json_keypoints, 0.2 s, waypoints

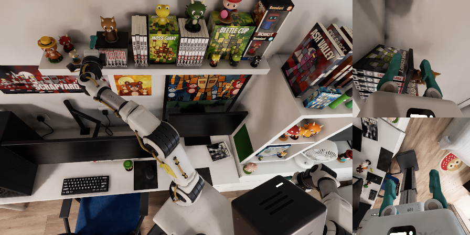R 385 -177 608, 0 0 -100, 0 -100 0, 72. L 182 776 919, 70 71 0, 0 0 100, 40. Camera -142 179 1474, 44 25 -86, 63 -77 10
{"right": {"points": [384.9, -177.6, 727.9, 384.8, -131.5, 607.9, 384.7, -223.5, 607.8]}, "left": {"points": [97.5, 690.1, 919.1, 181.8, 775.5, 949.1, 181.5, 775.7, 889.1]}}

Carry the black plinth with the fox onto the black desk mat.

{"right": {"points": [385.0, -177.4, 727.9, 384.8, -131.3, 607.9, 384.8, -223.3, 607.8]}, "left": {"points": [105.4, 697.0, 919.1, 190.1, 782.3, 948.3, 189.8, 782.0, 888.3]}}
